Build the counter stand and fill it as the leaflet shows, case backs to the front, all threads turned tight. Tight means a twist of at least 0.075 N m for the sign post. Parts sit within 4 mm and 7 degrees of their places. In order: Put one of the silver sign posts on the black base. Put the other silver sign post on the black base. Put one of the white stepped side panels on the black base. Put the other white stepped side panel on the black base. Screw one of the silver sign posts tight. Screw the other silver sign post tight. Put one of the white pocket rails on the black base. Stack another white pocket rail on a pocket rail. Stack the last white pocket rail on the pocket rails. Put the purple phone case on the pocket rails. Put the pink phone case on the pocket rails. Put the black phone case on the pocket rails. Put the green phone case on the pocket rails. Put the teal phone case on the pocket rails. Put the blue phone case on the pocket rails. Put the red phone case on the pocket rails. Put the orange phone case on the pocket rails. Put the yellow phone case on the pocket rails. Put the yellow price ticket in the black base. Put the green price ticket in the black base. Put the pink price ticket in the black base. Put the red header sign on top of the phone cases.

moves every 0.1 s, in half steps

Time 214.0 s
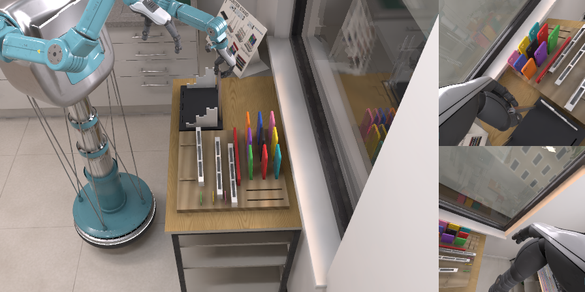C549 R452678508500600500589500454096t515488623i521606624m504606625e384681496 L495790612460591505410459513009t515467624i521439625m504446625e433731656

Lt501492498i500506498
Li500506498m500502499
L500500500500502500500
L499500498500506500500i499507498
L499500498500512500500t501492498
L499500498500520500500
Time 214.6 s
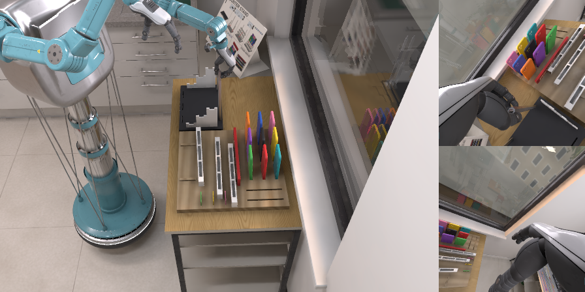C549 R451678508500600500589500454096t515488623i521606624m504606625e384681496 L494790612461592507410460517007t515466624i521440625m504447624e433731656

L499500498501530502500
L497500495501552502500t501492498i500508498
L496500493500582500500
L493500492500602500500t501491497i500509497
L492500493501610502500t501490497i500510497m501502499
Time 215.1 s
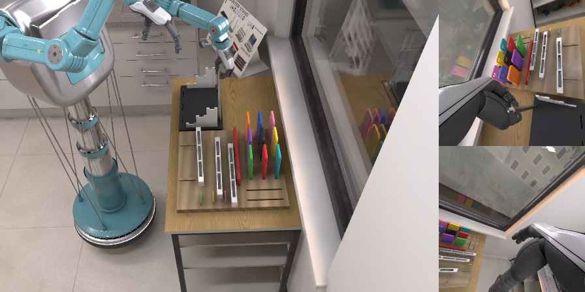C549 R452678508500600500589500454096t515488623i521606624m504606625e384681496 L494790612471592528433460563007t515466624i521440625m504447624e435729655

L490502494501612502500
L488500495501612502500t502489497
L487500498500612500500
L486500499501612502500
L485500502503612501500
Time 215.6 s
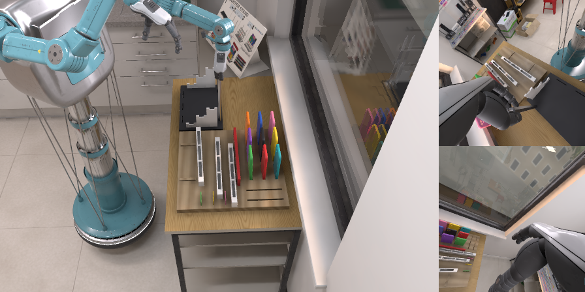C549 R452678508500600500589500454096t515488623i521606624m504606625e384681496 L494790611508592540517460590007t515466624i521441625m504447624e438726650

L487500505503610501500
L488500507503610501500
L489500509503612501500
L490500510503612501500
L492500511503612501500m499500500e505488504
